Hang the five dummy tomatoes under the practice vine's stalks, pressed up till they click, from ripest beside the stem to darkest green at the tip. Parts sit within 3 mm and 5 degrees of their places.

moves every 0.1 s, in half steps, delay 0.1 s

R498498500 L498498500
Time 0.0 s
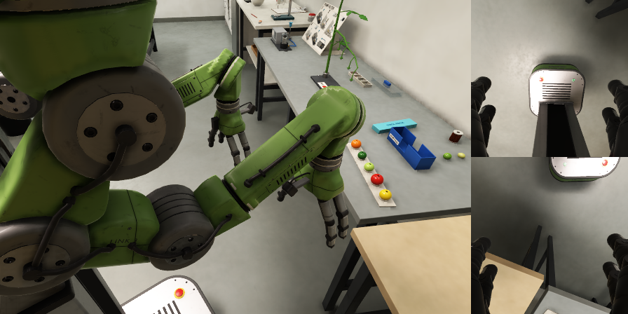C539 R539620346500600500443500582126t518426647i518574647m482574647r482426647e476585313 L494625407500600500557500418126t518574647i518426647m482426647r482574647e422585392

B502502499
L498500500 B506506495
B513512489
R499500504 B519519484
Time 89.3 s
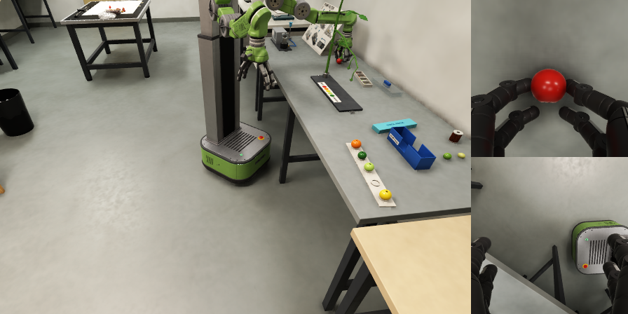C539 R520621522500600500423500564126t518426647i518574647m482574647r482426647e495583591 L676663700506600502460500591031t518522646i518475646m482480646r482522647e596587698

hold
hold
hold
L498488502
L498474502500502498500
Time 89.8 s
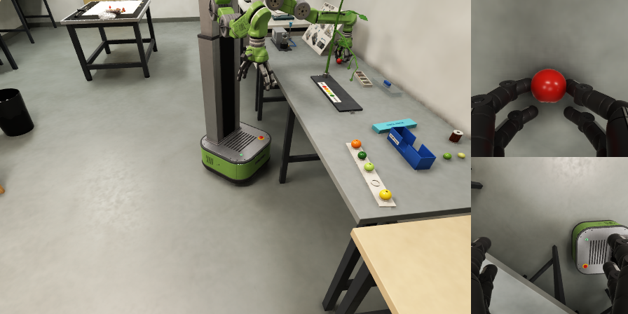C539 R520621522500600500423500564126t518426647i518574647m482574647r482426647e495583591 L676663700506600502460500591031t518522646i518475646m482479647r482526647e596587698

L498460500500508492500
L498454498499514485500
L499456496498520479500
L499464496498524473500
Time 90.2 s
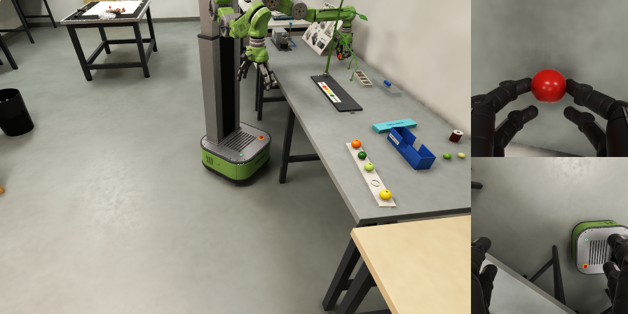C539 R520621522500600500423500564126t518426647i518574647m482574647r482426647e495582591 L676655699513599501466504594031t518522646i518475646m482479647r482526647e592588698

L499470494498526471500
L499474494498528471500
L502478492498528473500
L504480491498526473500
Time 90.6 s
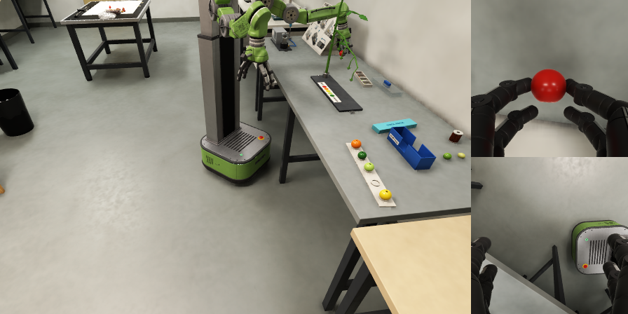C539 R520621522500600500423500564126t518426647i518574647m482574647r482426647e495582591 L677649698533594495487510599031t518522646i518475646m482479647r482526647e581593699

L504480491498526471500
L504482491498526471500
L505484489498526471500
L507484487498526471500
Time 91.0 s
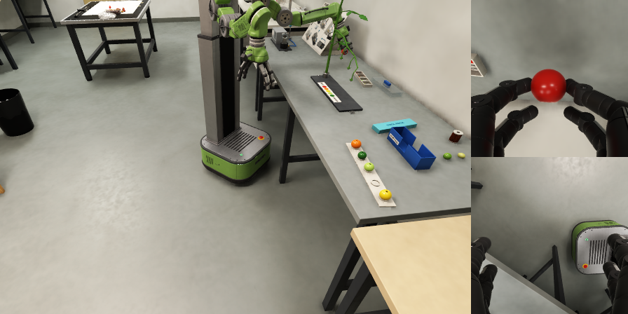C539 R520621522500600500423500564126t518426647i518574647m482574647r482426647e495583591 L679645695549586486508511599031t518522646i518475646m482479647r482526647e572597699

L507486487498528471500
L507486485498528471500
L507488485498526473500
L512486484498526471500
